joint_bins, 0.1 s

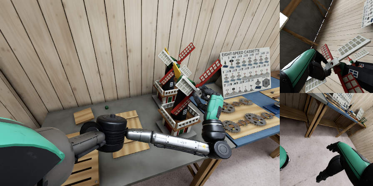R joints -58 10 37 109 76 -37 -57, 115 -449 791, 1 1 -100, 100 0 1, 96, tips 15 -12 123, 21 106 124, 4 106 125, -13 107 122, -28 104 102. L joints 55 10 -83 83 -62 -96 41, 564 33 1176, 65 76 2, -51 45 -73, 9, tips 15 -30 124, 15 -63 126, 6 -45 62, -10 -43 56, -22 -42 51. Torso joints 390. Base. Head 29 34. Camera 84 42 1466, 72 40 -57, 48 -88 -1

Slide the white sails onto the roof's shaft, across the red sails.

128 128 128 128 128 128 128 255 128 128 128 128 128 128 128 128 128 128 128 128 128 128 128 128 129 128 129 128 129 126 0 128 128 128 128 128 128 128 128 128 128 128 128 128 128 128 128 128 128 128 128 128
